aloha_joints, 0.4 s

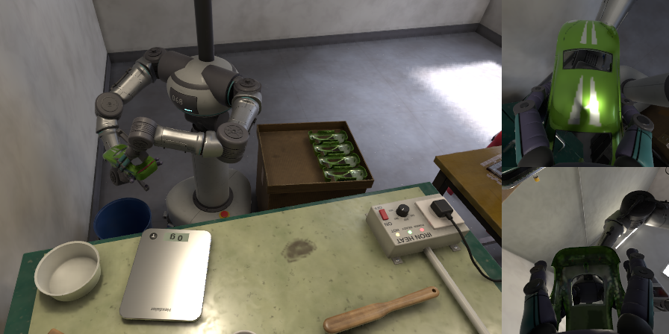R joints 79 8 52 65 76 -81 110, 378 70 790, 8 79 61, -100 9 1, 83, tips 0 -50 96, 8 49 97, -8 48 97. L joints 90 27 103 86 107 77 -126, 373 11 794, -4 -52 -85, -100 8 -1, 65, tips 0 38 97, 8 -39 97, -8 -38 97. Torso joints 104. Camera 819 663 1491, -62 -35 -70, -52 85 3
[1.573, 0.474, 1.794, 1.499, 1.874, 1.340, -2.205, 0.78, 0.000, 0.038, 0.097, 0.008, -0.039, 0.097, -0.008, -0.038, 0.097, 1.384, 0.143, 0.912, 1.143, 1.329, -1.414, 1.928, 1.00, 0.000, -0.050, 0.096, 0.008, 0.049, 0.097, -0.008, 0.048, 0.097, 0.104]

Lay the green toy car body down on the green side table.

[1.573, 0.476, 1.795, 1.501, 1.874, 1.339, -2.204, 0.60, 0.000, 0.008, 0.093, 0.008, -0.013, 0.095, -0.008, -0.012, 0.095, 1.257, 0.138, 0.871, 0.984, 1.269, -1.526, 1.977, 1.00, 0.000, -0.050, 0.096, 0.008, 0.049, 0.097, -0.008, 0.049, 0.097, 0.104]
